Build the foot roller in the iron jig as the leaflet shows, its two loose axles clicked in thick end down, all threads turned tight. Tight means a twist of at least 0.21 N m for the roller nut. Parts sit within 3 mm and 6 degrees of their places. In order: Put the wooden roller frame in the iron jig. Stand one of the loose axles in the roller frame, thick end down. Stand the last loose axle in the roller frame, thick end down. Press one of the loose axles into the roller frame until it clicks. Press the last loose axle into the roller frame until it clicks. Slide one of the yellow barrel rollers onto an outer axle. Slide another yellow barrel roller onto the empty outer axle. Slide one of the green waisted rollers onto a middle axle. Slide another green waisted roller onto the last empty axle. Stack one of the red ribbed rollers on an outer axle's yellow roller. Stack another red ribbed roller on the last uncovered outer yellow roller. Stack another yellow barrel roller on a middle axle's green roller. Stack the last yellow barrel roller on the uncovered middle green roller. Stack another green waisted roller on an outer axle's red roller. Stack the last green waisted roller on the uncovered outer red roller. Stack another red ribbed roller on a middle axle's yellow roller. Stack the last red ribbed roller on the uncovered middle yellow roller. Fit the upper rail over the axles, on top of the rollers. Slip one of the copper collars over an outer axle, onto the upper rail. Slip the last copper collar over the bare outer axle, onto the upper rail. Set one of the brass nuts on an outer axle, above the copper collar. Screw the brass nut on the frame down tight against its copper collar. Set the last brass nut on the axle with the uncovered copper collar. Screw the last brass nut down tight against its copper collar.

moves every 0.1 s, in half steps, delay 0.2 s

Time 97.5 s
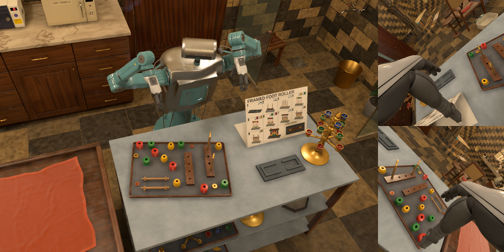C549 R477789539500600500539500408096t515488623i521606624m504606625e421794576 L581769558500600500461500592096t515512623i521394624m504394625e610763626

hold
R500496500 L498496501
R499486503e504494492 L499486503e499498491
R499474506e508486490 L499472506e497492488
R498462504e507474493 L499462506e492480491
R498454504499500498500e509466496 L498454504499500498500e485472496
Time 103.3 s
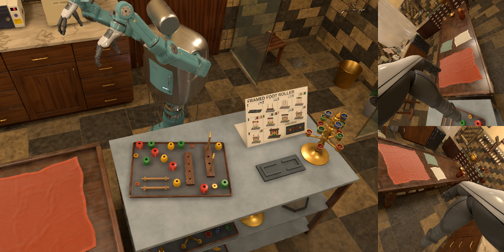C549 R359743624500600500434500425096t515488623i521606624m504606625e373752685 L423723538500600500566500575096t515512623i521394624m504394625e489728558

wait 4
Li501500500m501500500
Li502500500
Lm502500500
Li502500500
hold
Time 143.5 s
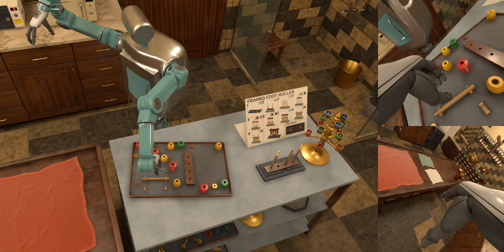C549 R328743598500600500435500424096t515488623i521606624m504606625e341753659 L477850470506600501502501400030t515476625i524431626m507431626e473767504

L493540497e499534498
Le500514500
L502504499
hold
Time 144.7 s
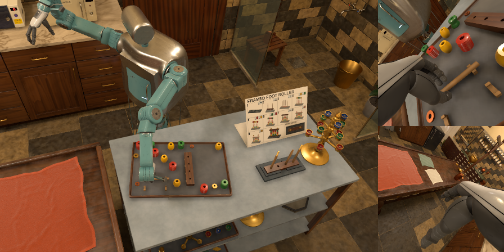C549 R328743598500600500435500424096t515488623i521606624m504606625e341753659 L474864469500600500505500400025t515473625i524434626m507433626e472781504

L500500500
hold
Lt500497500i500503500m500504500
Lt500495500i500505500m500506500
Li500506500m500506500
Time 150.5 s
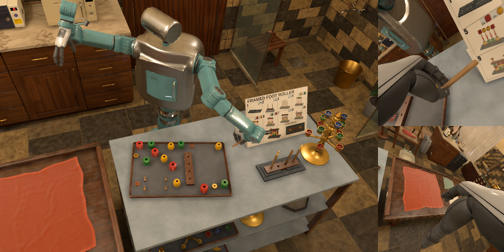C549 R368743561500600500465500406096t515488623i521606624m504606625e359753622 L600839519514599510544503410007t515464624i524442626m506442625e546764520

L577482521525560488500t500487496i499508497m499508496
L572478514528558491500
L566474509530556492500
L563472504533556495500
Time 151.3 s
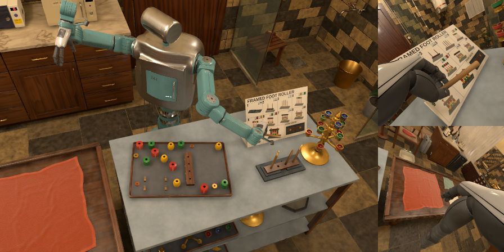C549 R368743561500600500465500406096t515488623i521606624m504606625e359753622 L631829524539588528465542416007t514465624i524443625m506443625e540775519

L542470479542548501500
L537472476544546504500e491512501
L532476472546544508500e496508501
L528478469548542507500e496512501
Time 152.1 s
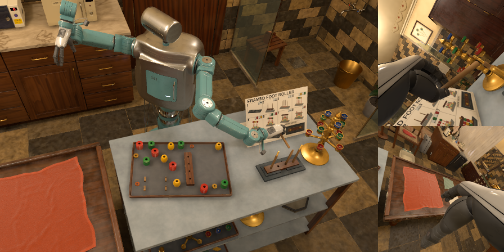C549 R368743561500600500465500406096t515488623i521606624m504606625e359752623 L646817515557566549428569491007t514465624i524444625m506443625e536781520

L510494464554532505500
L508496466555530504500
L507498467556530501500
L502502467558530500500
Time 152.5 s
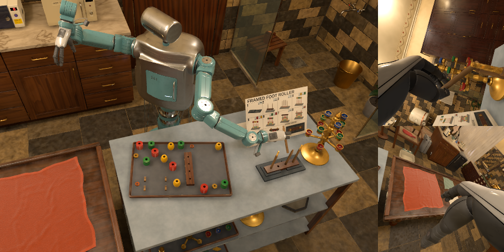C549 R368743561500600500465500406096t515488623i521606624m504606625e359752623 L649814507568548556429560536007t514465624i524444625m506443625e535785520

L499506467559528502500
L499510469559524502500
L498514472559524502500
L497526473558526500500
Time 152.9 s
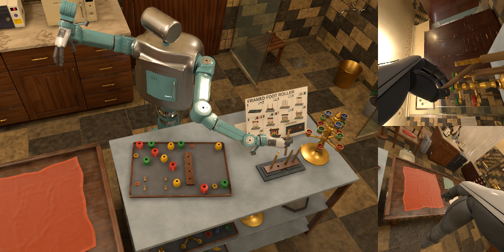C549 R368743561500600500465500406096t515488623i521606624m504606625e359752623 L650814500580524556440535571007t514465624i524444625m506443625e534790521

L496542476554524498500
L496574483535516498500
L498600494513508498500
L502588499
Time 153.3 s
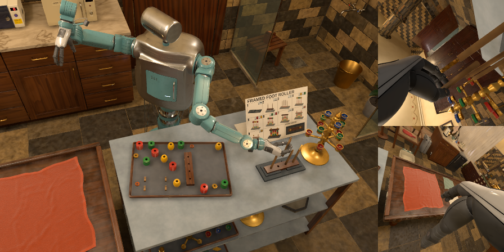C549 R368743561500600500465500406096t515488623i521606624m504606625e359752623 L649823494589501546454501589007t514465624i524444625m506443625e533799524

L501560502500500500500
L500528500
L500508500
L500500500t503486495i498507498
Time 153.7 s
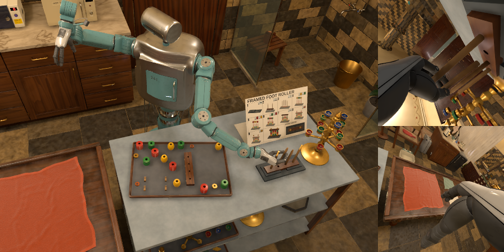C549 R368743561500600500465500406096t515488623i521606624m504606625e359752623 L649837494589500545455500589007t514465624i524444625m506443625e537807527

hold
hold
hold
L499500498
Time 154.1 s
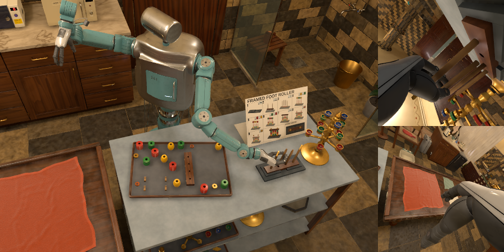C549 R368743561500600500465500406096t515488623i521606624m504606625e359752623 L649837494589500545455500589007t515465624i524443626m506443625e537807527

L498498497
hold
L500500500
hold
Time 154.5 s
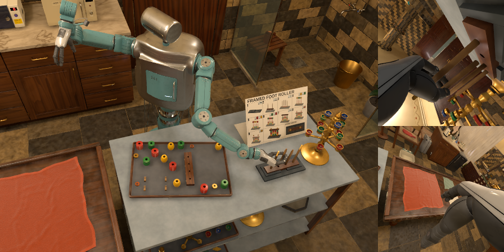C549 R368743561500600500465500406096t515488623i521606624m504606625e359752623 L649837493589500545455500589007t515465624i524443626m506443625e537807526

hold
L500506500498500501500
L500512500497500502500
L500514500
L502514499498500504500
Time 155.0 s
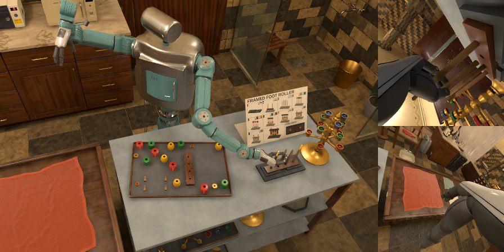C549 R368743561500600500465500406096t515488623i521606624m504606625e359752623 L649839493589501545455501589007t515465624i524443626m506443625e537807527

hold
hold
hold
L500500500
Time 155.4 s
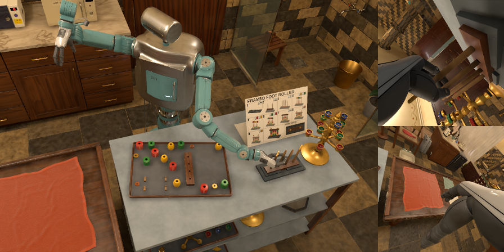C549 R368743561500600500465500406096t515488623i521606624m504606625e359752623 L649840493589503545455501589007t515465624i524443626m506443625e538807527

L500502500501500497500
L500506500
L500510500500500500500
hold
hold
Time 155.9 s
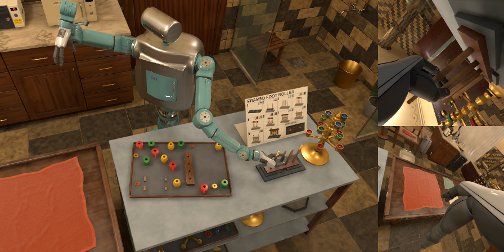C549 R368743561500600500465500406096t515488623i521606624m504606625e359752623 L649841493589502545455501589007t515465624i524443626m506443625e539808527

hold
L500508500
L500514500
hold
Lt501486495i498508497
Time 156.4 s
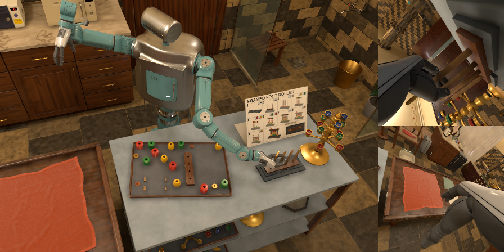C549 R368743561500600500465500406096t515488623i521606624m504606625e359752623 L649843493589502545455501589007t515465624i524443626m506443625e539809527

hold
hold
Lt501493498i499504499m500503499
Lt501500500i501500500m500500501
Lt500501500i500499500m500499500
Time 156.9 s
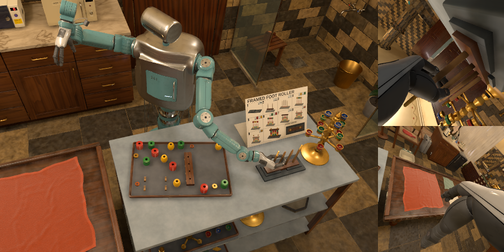C549 R368743561500600500465500406096t515488623i521606624m504606625e359752623 L649843493589502545455501589007t515465624i523443626m506443625e540809527

Lt500501500i500498500m500498500
Lt500502500i500498500m500498499
Lt500502500i500497500m500497500
Lt500508500i500491500m500492500
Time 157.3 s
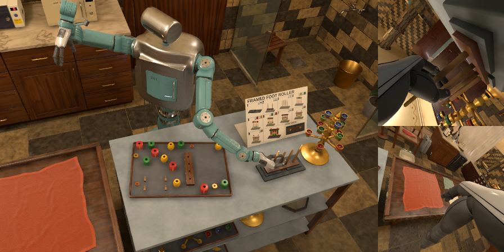C549 R368743561500600500465500406096t515488623i521606624m504606625e359752623 L649843493589502545455501589012t515467624i524441626m507441626e540809527

Lm500492500
hold
hold
hold
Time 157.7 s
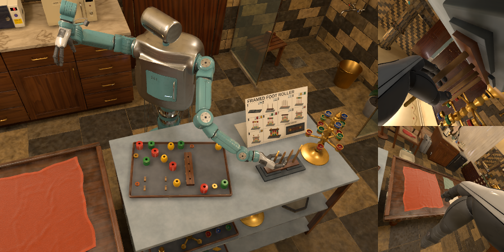C549 R368743561500600500465500406096t515488623i521606624m504606625e359752623 L649843493589502545455501589027t515474624i524433626m507433625e540809527

hold
L500490500
L500470500
L500436500
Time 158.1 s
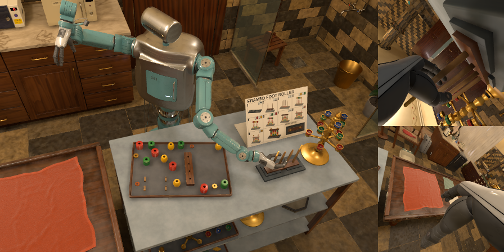C549 R368743561500600500465500406096t515488623i521606624m504606625e359752623 L649842493589502545455501589028t515475624i524432626m507432625e539809527

L500402500
L503388498497504507500
L508396494492512517500
L516424492487522531500
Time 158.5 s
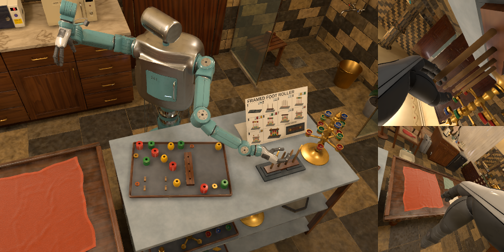C549 R368743561500600500465500406096t515488623i521606624m504606625e359752623 L649824493590504543456501590028t515475624i524432626m507432625e533800524

L523462487483530543500
L525486483484534552500e547484490
L525492481487536557500
L528492484490532557500
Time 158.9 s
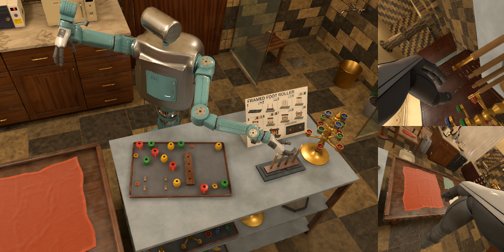C549 R368743560500600500465500406096t515488623i521606624m504606625e359753623 L654815489589540520478501598028t515475624i524432626m507432625e537795522

L528494491492524560500
L526494502493514565500
L522496512492502568500
L519496521491492566500
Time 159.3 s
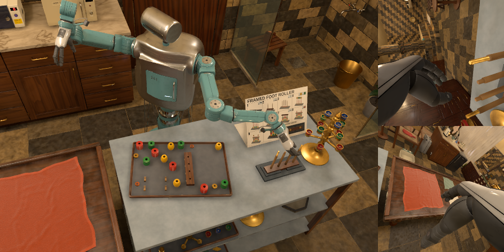C549 R368743560500600500465500406096t515488623i521606624m504606625e359752623 L659815487569572505492500600028t515475624i524432626m507432625e557777520

L517496529492482563500
L516496535491476562500
L516498538488472558500
L512506533487476549500
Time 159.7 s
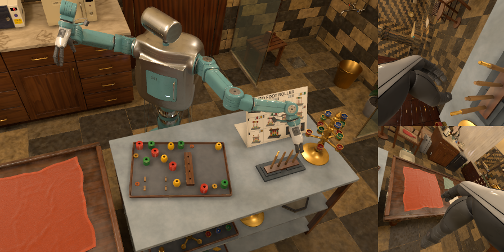C549 R368743561500600500465500406096t515488623i521606624m504606625e359753623 L661815493527596505480500598028t515475624i524432626m507432625e577766528

L507514522491484533500
L502516511494490516500
L499508503497496507500
hold
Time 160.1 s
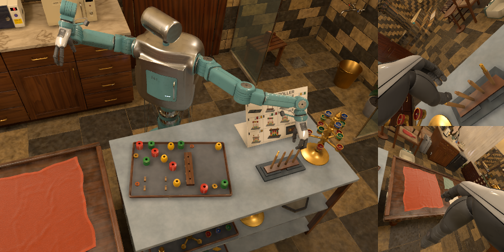C549 R368743561500600500465500406096t515488623i521606624m504606625e359752623 L662817498501600500467500595028t515475624i524432626m507432625e587765534

hold
hold
hold
Li500499500
Lt515494500i501487501m500495502
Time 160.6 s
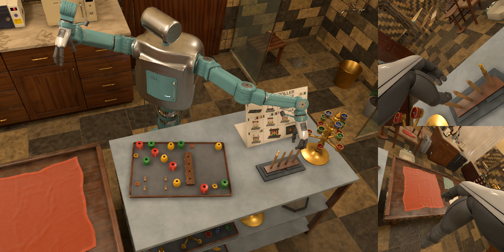C549 R368743561500600500465500406096t515488623i521606624m504606625e359752623 L661817498500600500467500594028t515475624i524432626m507432625e588765535

Lt539476492i502463497m500479505
Lt551456477i503441484m499449499
Lt538442462i502443476m498425479
Lt505439454i501460474m498437473
Lt489458468i500480483
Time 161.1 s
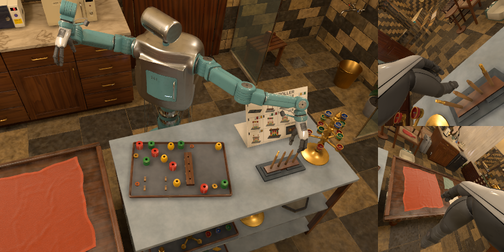C549 R368743561500600500465500406096t515488623i521606624m504606625e359752623 L661817498500600500467500594040t560448614i526387620m506398630e588765535

Lt490481485i499495495m499492493
Lt495498500i496511510m499509507
Lt497515510i490541526m499548522
Lt488529513i491572527m500590503
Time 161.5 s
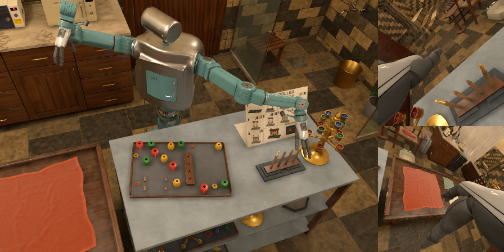C549 R368743561500600500465500406096t515488623i521606624m504606625e359752623 L661817498500600500467500594029t559398575i526359600m505350606e587765535

Lt477542508i495579514m502594465
Lt468544496i499555502m502561453
Lt476533495i501529496
Lt486518495i500504499
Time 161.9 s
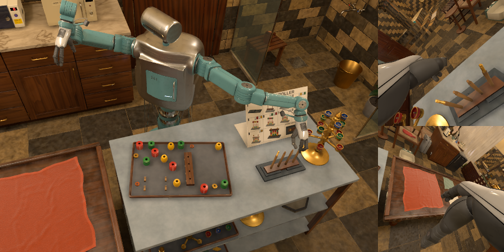C549 R368743561500600500465500406096t515488623i521606624m504606625e359752623 L661817498500600500467500594000t542429588i517435628m505448600e587765535

Lt493506497i499500500m500501494
L500502500t497502498i500502499m500500495
L503516501t498501498
L503530501
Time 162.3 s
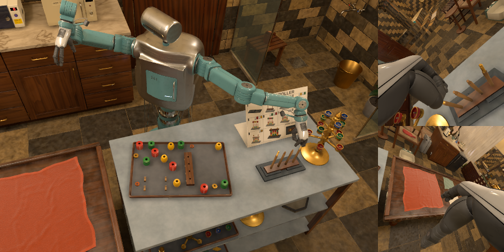C549 R368743561500600500465500406096t515488623i521606624m504606625e359752623 L661817498500600500467500594000t524455583i517450625m506457577e587765535

L503536501t498501498i500501500e507508503
L503534501i500502500
L503528501i500501500
L502522499i500499500
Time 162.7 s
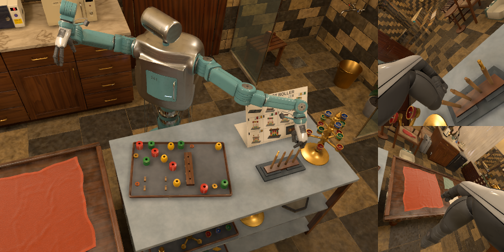C549 R368743560500600500465500406096t515488623i521606624m504606625e359753622 L662824498500600500467500594000t522456581i517452625m506456575e589767535

L501518497i500499500
L502518499
L503522498i500498501
L503524498i499494502
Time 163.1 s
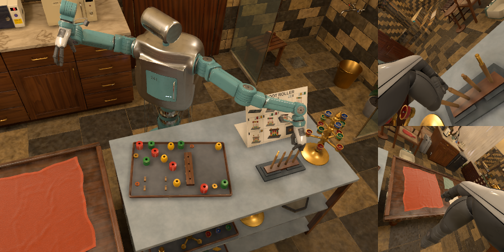C549 R368743561500600500465500406096t515488623i521606624m504606625e359752622 L662827498500600500467500595000t521457580i518456623m506456574e589769535

hold
Li498491503
Li498491503
Li498490503
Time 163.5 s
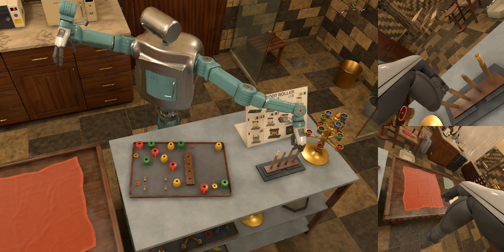C549 R368744561500600500465500406096t515488623i521606624m504606625e359753622 L662828497500600500467500594000t521457581i518458623m506456574e590770536

L503510501i498489504
L501496502
L491484497i498492503
L474476491i499493502
L458480487i500499500
L448492487i500503499
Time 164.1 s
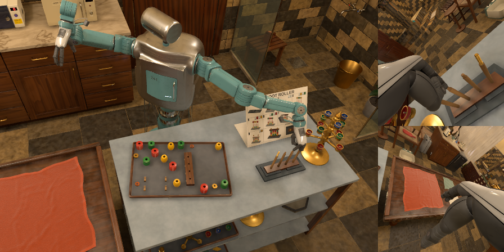C549 R368743560500600500465500406096t515488623i521606624m504606625e359753622 L661826497500600500467500594000t521456580i516448626m506456574e587768534

L458504487
L473512492i500501500
L488516496
L496518498
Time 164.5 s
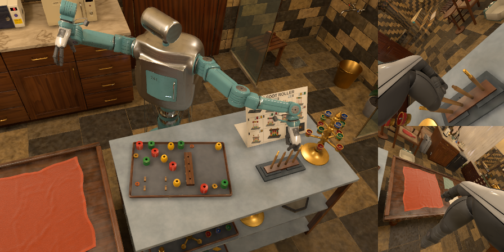C549 R368743560500600500465500406096t515488623i521606624m504606625e359753622 L651825494500600500467500594000t521456580i517453624m506456574e578766528

L502520499
L502518499
L503516498e505500504
L503514498
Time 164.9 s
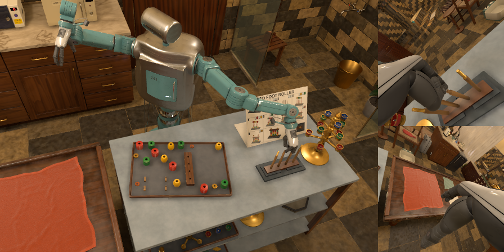C549 R368743561500600500465500406096t515488623i521606624m504606625e359753622 L651829494500600500467500594000t521456580i517452625m506456574e578768528

hold
hold
hold
L500498500
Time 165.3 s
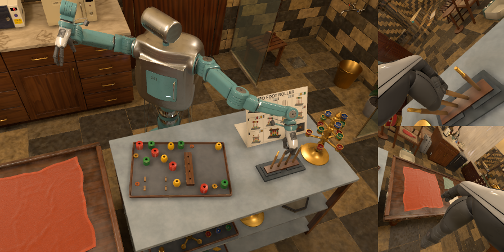C549 R368743561500600500465500406096t515488623i521606624m504606625e359753622 L652831493500600500467500595000t521456580i517452625m506456574e579768529

L500488500
L499472498
L499454498
L500442500
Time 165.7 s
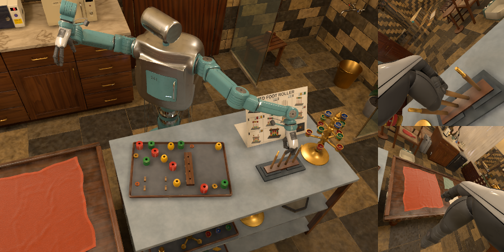C549 R368743561500600500465500406096t515488623i521606624m504606625e359753622 L652829493500600500467500594000t521456580i517452625m506456574e578767528

L500448500
L500464500
L500480500
hold
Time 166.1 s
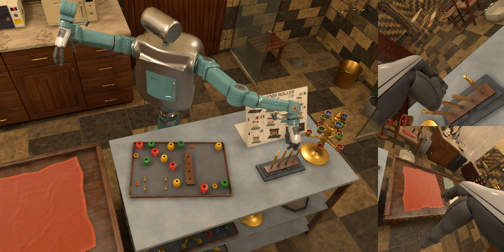C549 R368743561500600500465500406096t515488623i521606624m504606625e359752622 L651818493500600500467500594000t521456580i517452625m506456574e577763529

hold
hold
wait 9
L503518508
L504534514
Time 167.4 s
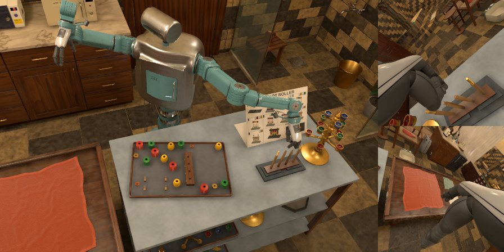C549 R368743561500600500465500406096t515488623i521606624m504606625e359753622 L651816493500600500467500594000t521456580i517452625m506456574e577762529

L507542514
L505540511
L502532506e507504503
L499520503e503504501
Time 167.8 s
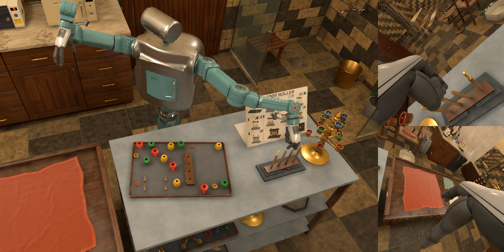C549 R368743561500600500465500406096t515488623i521606624m504606625e359753622 L653824496500600500467500594000t521456580i517452625m506456574e579766529

L500510500e500504500
hold
L497504495
L494506492
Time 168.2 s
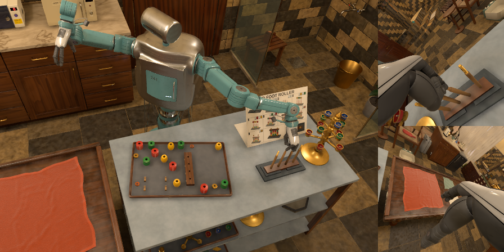C549 R368743561500600500465500406096t515488623i521606624m504606625e359752623 L653827496500600500467500594000t521456580i517453624m506456574e579766529

L492506488
L492506488
L496510491i499497501
L499514496i499496501
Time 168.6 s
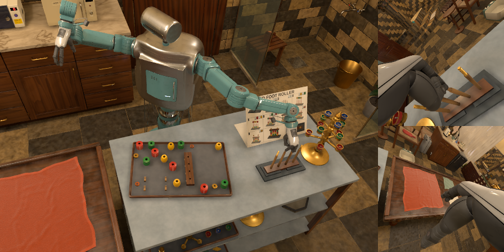C549 R368743561500600500465500406096t515488623i521606624m504606625e359752623 L651827495500600500467500594000t521456580i518455624m506456574e578766528

L502516499
L502518499i499494502
L502520499
L502522499i499492503
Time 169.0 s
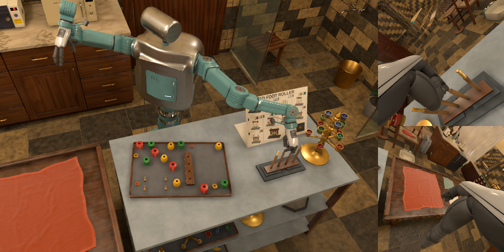C549 R368743561500600500465500406096t515488623i521606624m504606625e359752623 L651828494500600500467500594000t521456580i518459622m506456574e578767528

L502528499
L501530502i498491504
hold
Li498488505
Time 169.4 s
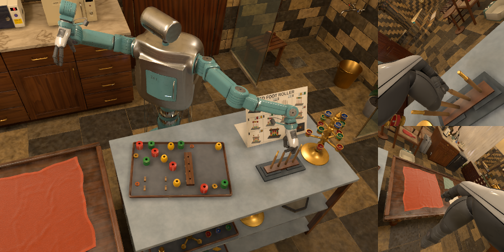C549 R368743561500600500465500406096t515488623i521606624m504606625e359753623 L651828493500600499467501594000t521456580i519460621m506456574e578767528

Li497486505
L501526502i497485505
L501514502i497484505
L501498502
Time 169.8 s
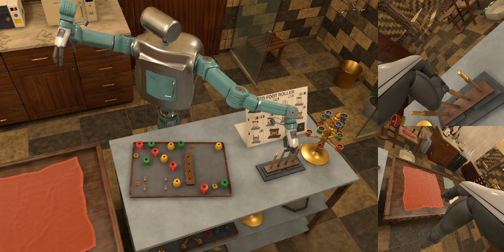C549 R368744561500600500465500406096t515488623i521606624m504606625e359753623 L651828493500600500467501594000t521456580i519460621m506456574e578767528

L501472502i498487504
L500450500i499493503
L497446499i500501500
L500458500i501505499
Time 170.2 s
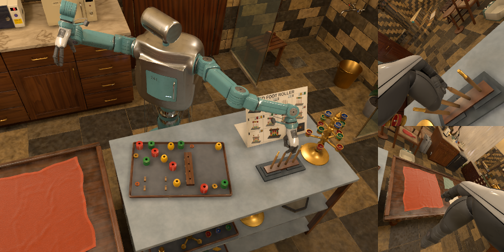C549 R368743560500600500465500406096t515488623i521606624m504606625e359753622 L651822493500600500467500594000t521456580i516444626m506456574e578765528

L502478499e498480504
Li500504499e502488503
Li500504499
Li501504499
